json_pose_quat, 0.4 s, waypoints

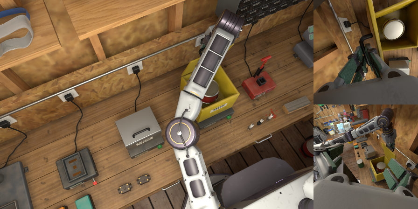R 447 -314 616, 19 92 -35, 83 -33 -44, 112. L 705 -78 417, 32 1 -95, -95 1 -32, 10. Camera 195 372 1308, 37 -14 -92, -43 -90 -3
{"right": {"position": [0.447, -0.314, 0.616], "rotation": [0.457, -0.742, -0.352, -0.342], "gripper": 0.112}, "left": {"position": [0.705, -0.078, 0.417], "rotation": [0.121, -0.694, 0.700, -0.111], "gripper": 0.010}}

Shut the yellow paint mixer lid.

{"left": {"position": [0.660, -0.077, 0.401], "rotation": [0.150, -0.694, 0.690, -0.145], "gripper": 0.007}}
